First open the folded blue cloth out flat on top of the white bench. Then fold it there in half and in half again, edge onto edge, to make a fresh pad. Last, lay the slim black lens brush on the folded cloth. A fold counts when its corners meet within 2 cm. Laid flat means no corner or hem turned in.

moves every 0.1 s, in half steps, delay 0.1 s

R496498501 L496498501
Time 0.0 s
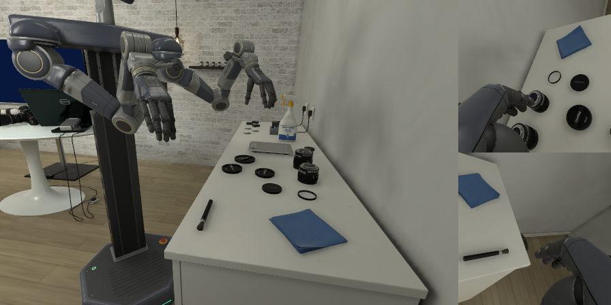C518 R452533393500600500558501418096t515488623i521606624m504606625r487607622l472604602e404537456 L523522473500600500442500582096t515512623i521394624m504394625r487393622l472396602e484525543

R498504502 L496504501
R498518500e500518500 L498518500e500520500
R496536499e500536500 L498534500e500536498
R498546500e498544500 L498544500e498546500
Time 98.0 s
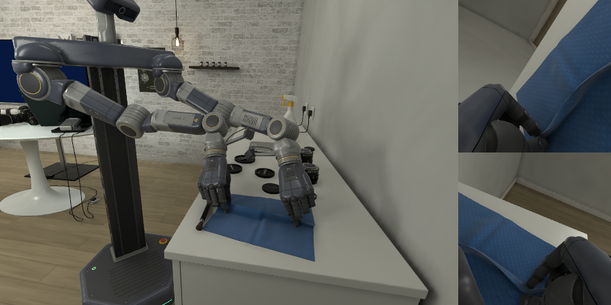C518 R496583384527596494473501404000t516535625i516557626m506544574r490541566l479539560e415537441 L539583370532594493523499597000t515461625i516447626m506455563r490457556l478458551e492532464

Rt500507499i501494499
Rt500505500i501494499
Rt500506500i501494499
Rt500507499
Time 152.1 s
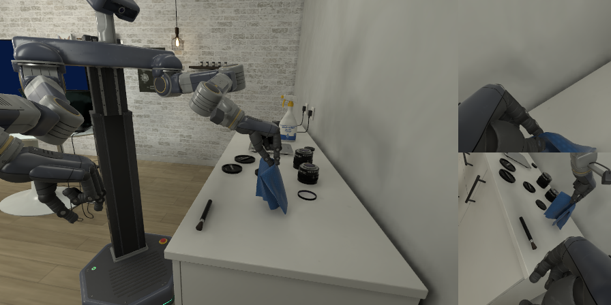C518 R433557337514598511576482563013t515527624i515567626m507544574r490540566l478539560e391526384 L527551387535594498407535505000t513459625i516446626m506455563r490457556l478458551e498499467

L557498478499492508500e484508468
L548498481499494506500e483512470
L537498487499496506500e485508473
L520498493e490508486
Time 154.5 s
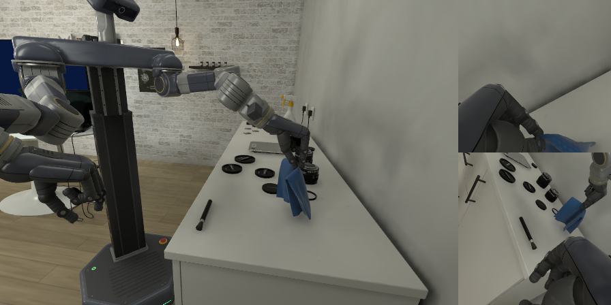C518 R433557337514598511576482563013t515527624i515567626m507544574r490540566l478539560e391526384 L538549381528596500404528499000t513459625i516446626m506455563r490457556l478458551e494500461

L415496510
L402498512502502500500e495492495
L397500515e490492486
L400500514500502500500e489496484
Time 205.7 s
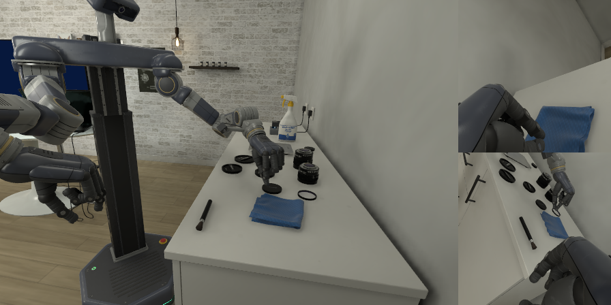C518 R433557337514598511576482563013t515527624i515567626m507544574r490540566l478539560e391526384 L524569397513593465465537586000t513461624i518448626m506456572r490460564l479461558e490554510

L485528546476510489500l500500501e446536561
L486526544475510491500i499496499m500500501e449528556
L491522537479510494500i499499500e457518543
L495516528485506495500t501500500e469512527
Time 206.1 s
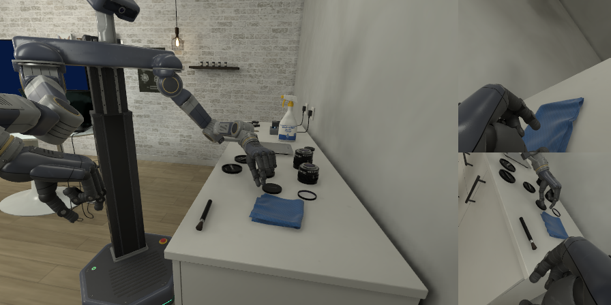C518 R433557337514598511576482563013t515527624i515567626m507544574r490540566l478539560e391526384 L521575406516583447475555579013t514472624i516433626m506456574r490460566l479461560e477563524

L495508515493504497500i499500500
hold
hold
hold
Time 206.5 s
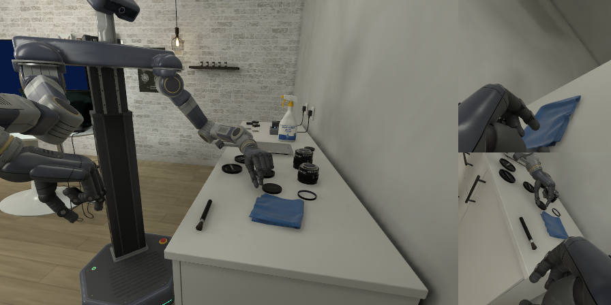C518 R433557337514598511576482563013t515527624i515567626m507544574r490540566l478539560e391526383 L520577409516579440479562576013t515473624i515433626m506456574r490460566l479461560e472565528

L498498487512506500500t500506500i500494500
L497496475524514500500t500512500i500487500
L496496467530518502500
L496496465530518504500
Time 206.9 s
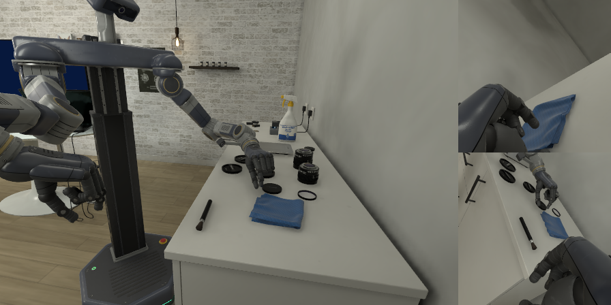C518 R433557337514598511576482563013t515527624i515567626m507544574r490540566l478539560e391526384 L520577407513584447483554582021t515478624i515428626m506456575r490460566l479461560e479560525

L494494466530518502500i500498500
L494496466532520502500
L494496464532520502500
L494496464532518502500i500501500
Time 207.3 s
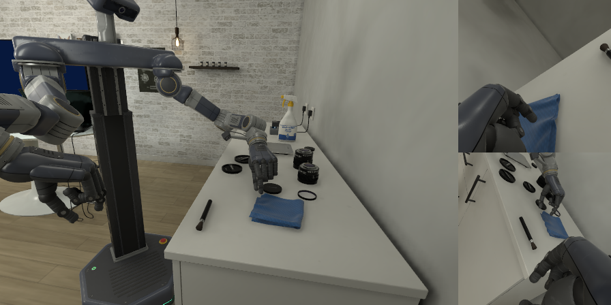C518 R433557337514598511576482563013t515527624i515567626m507544574r490540566l478539560e391526384 L519577400504595468495532595031t515484624i515421626m506456575r490460566l479461560e494546514

L494498466530518502500
L493500470528518503500
L493508480518512501500e511468443
L496518489508506500500
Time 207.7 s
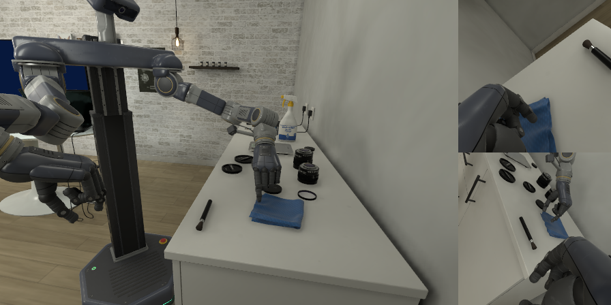C518 R433557337514598511576482563013t515527624i515567626m507544574r490540566l478539560e391526384 L518577393499600491509509599031t515485624i515422626m506456575r490460566l479461560e501535497

L498526498
L498526502
L499516504
L498504502
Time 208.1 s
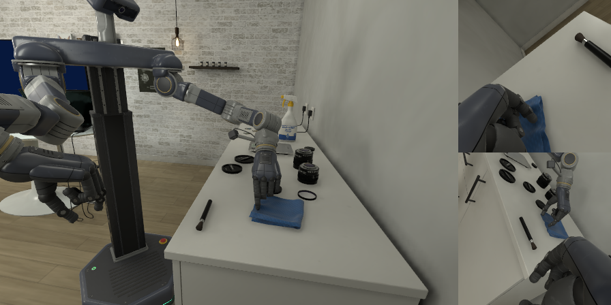C518 R433557337514598511576482563013t515527624i515567626m507544574r490540566l478539560e391526384 L518582391499600495512505599031t515485624i515422626m506456575r490460566l479461560e501535494

Lt500500501
hold
Lt501505501i500496500
L498502500t501510500i500491499
L499502496t501511500i500490499
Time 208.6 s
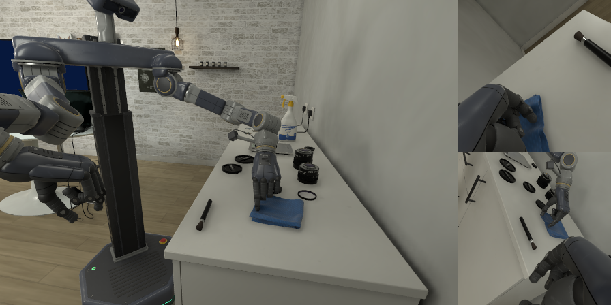C518 R433557337514598511576482563013t515527624i515567626m507544574r490540566l478539560e391526384 L518583391499600495512505599031t514485625i515421626m506456575r490460566l479461560e501535493

L499502496t501510500i500495500
L497502495t501508499i500500501
Li500502500
L498502498t501502500
